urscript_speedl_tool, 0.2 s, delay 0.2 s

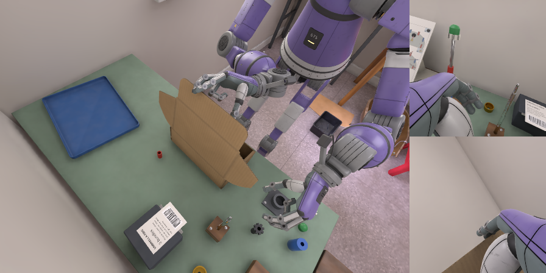R 68 385 333, -56 21 -80, -79 -42 45, 96, tips 15 -12 123, 24 104 125, 7 108 125, -10 40 66. L 216 500 123, -70 71 8, 12 0 99, 54, tips 15 -12 124, 24 -81 125, 7 -81 126, -10 -40 66. Base. Camera 686, 9 85 52, 99 -11 0

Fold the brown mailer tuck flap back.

speedl(in_tool([-0.083, -0.054, -0.076, -0.06, 0.19, -0.01]), a=5) # right
rq_move(0) # right
set_thumb([0.000, 0.000, 0.000]) # right
set_index([0.000, 0.000, 0.000]) # right
set_middle([-0.008, -0.007, 0.001]) # right
set_ring([0.000, 0.000, 0.000]) # right
speedl(in_tool([0.003, -0.001, 0.002, 0.00, 0.00, 0.00]), a=5) # left
rq_move(112) # left
set_thumb([0.000, 0.000, 0.000]) # left
set_index([0.000, 0.000, 0.000]) # left
set_middle([0.000, 0.000, 0.000]) # left
set_ring([0.000, 0.000, 0.000]) # left
set_base([0.000, 0.000, 0.00])
